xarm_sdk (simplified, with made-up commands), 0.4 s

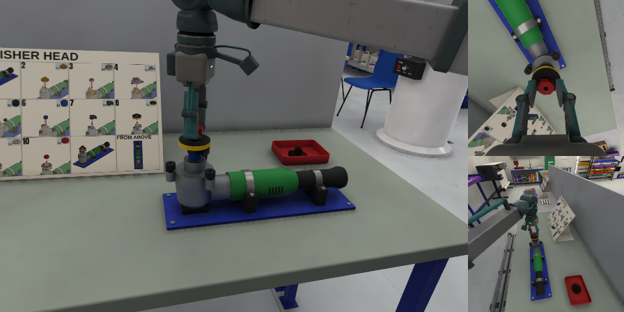R 762 -562 186, 0 0 -100, 43 90 0, 36. Base. Camera 846 -5 403, -25 -86 -44, -97 25 7
arm.set_servo_cartesian([762.2, -562.3, 186.2, 179.8, 0.0, 154.6])
arm.set_gripper_position(322)
base.move(0.0, 0.0, 0.0)

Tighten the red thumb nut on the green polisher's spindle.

arm.set_servo_cartesian([762.2, -562.3, 186.2, 179.9, 0.0, 178.0])
base.move(-0.2, 0.0, 0.0)
